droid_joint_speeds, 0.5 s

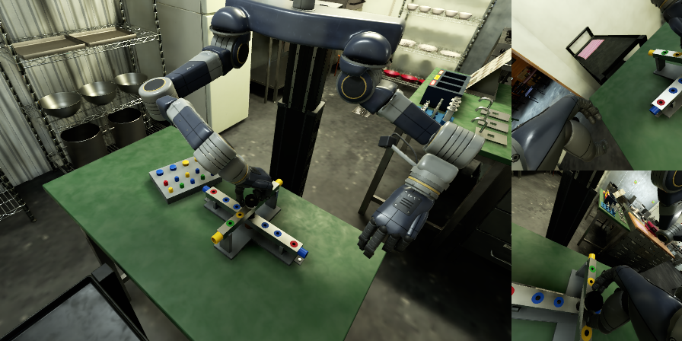R joints 3 77 -83 65 112 -91 -92, 396 64 974, 0 0 -100, -89 46 0, 42, tips 15 18 124, 23 75 125, 7 76 126, -9 40 65, -21 38 59. L joints 87 68 -67 104 80 -80 -11, 442 378 1058, 0 -1 -100, -94 35 -1, 37, tips 15 -21 125, 23 -72 125, 6 -73 125, -10 -40 66, -21 -39 60. Torso joints 625. Base. Camera 881 301 1527, -69 -33 -64, -48 88 6

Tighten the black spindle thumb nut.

[-0.51, 0.13, -0.12, -0.49, -0.13, -0.65, -1.28, 0.56, 0.000, 0.000, 0.000, 0.000, 0.000, 0.000, 0.000, 0.000, 0.000, 0.000, 0.000, 0.000, 0.000, 0.000, 0.000, 0.00, 0.00, 0.00, 0.00, 0.00, 0.00, 0.01, 0.62, 0.000, 0.000, 0.000, 0.000, 0.000, 0.000, 0.000, 0.000, 0.000, 0.000, 0.000, 0.000, 0.000, 0.000, 0.000, 0.000, 0.000, 0.000, 0.000]
